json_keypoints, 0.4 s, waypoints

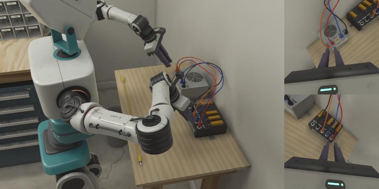R 484 -235 123, 52 -4 -85, 28 -93 22, 20. L 549 124 159, 51 -14 -85, -59 -78 -22, 20. Base. Camera 20 -934 954, 26 71 -65, 94 -35 -1
{"right": {"points": [421.5, -229.9, 225.1, 478.7, -216.4, 118.6, 490.0, -253.9, 127.5]}, "left": {"points": [487.9, 141.5, 260.3, 537.5, 108.7, 154.2, 561.1, 140.1, 163.1]}, "base": [0.0, 0.0, 0.000]}

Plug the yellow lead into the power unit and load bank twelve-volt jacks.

{"right": {"points": [400.9, -230.6, 237.5, 425.0, -232.7, 118.3, 447.2, -264.1, 130.1]}, "left": {"points": [470.8, 159.3, 272.6, 495.3, 152.9, 153.6, 527.0, 174.6, 165.7]}}
